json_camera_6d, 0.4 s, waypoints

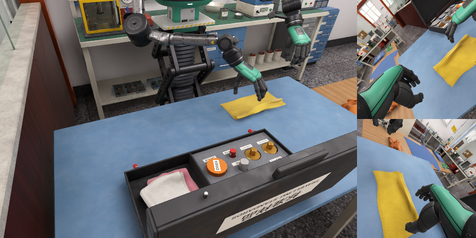R 271 -101 901, 2 80 59, 93 20 -30, 77, tips 15 1 124, 21 93 126, 4 93 125, -13 94 122, -27 94 108. L 485 -255 997, -1 80 60, -27 -58 77, 24, tips 15 -27 124, 21 -67 126, 4 -66 125, -13 -67 122, -28 -68 109. Base. Camera 546, 1 -79 -61
{"right": {"position": [0.271, -0.101, 0.901], "rotation": [0.357, -0.561, 0.747, 0.934, 0.197, -0.299], "gripper": 0.077, "thumb": [0.015, 0.001, 0.124], "index": [0.021, 0.093, 0.126], "middle": [0.004, 0.093, 0.125], "ring": [-0.013, 0.094, 0.122], "little": [-0.027, 0.094, 0.108]}, "left": {"position": [0.485, -0.255, 0.997], "rotation": [-0.963, 0.157, -0.218, -0.269, -0.583, 0.767], "gripper": 0.024, "thumb": [0.015, -0.027, 0.124], "index": [0.021, -0.067, 0.126], "middle": [0.004, -0.066, 0.125], "ring": [-0.013, -0.067, 0.122], "little": [-0.028, -0.068, 0.109]}, "base": [0.000, 0.000, 0.000]}

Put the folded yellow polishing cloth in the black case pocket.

{"right": {"position": [0.293, -0.113, 0.917], "rotation": [-0.098, -0.602, 0.793, 0.995, -0.073, 0.068], "gripper": 0.078, "thumb": [0.015, 0.000, 0.124], "index": [0.021, 0.094, 0.126], "middle": [0.004, 0.093, 0.125], "ring": [-0.013, 0.095, 0.122], "little": [-0.027, 0.095, 0.107]}, "left": {"position": [0.485, -0.255, 0.997], "rotation": [-0.963, 0.157, -0.218, -0.269, -0.582, 0.767], "gripper": 0.024, "thumb": [0.015, -0.027, 0.124], "index": [0.021, -0.066, 0.125], "middle": [0.004, -0.067, 0.125], "ring": [-0.013, -0.067, 0.122], "little": [-0.028, -0.069, 0.109]}, "base": [0.000, 0.000, 0.000]}
